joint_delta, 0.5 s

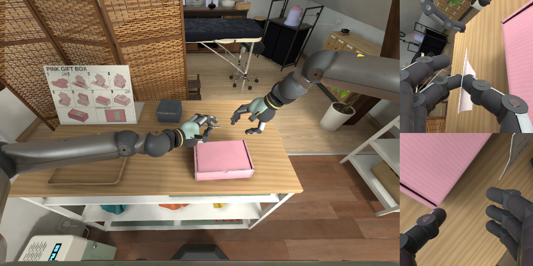R joints 107 51 -109 105 -55 14 97, 577 -173 1032, 18 42 -89, 59 68 44, 48, tips 0 -34 145, 23 32 147, 0 31 147, -23 31 146. L joints 68 47 -90 125 -7 -33 101, 551 -37 1042, 61 -69 -38, -53 -1 -85, 0, tips 0 3 142, 23 -27 147, 0 -10 144, -23 -28 147. Torso joints 766. Base. Head 0 49. Camera 133 0 1490, 66 0 -75, 0 -100 0

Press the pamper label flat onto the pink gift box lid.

R501499500499499501501501t500500500i500500500m500500500r500501500 L434382455539633320383500t500488493i500500500m500514494r500500500 T499 B500500500 E500500
